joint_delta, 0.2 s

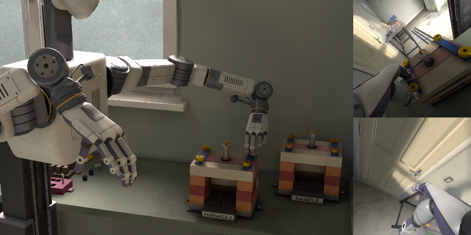R joints 99 89 -65 125 -92 88 -145, 420 -380 492, 0 0 -100, 100 0 0, 96, tips 15 -12 123, 21 106 124, 4 106 125, -13 107 122, -28 104 102. L joints 64 76 -79 55 129 -86 -111, 442 580 204, 1 0 -100, -13 99 0, 20, tips 15 -29 124, 24 -64 125, 6 -64 125, -10 -43 56, -22 -42 51. Torso joints 822. Base. Camera 929 -1181 896, -39 87 -30, 91 41 0

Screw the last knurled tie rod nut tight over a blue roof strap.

R500501500499501500498500t500500500 L567407453396400331264485t499483495i499508498m500508497r500501501l501501501 T499 B500500500
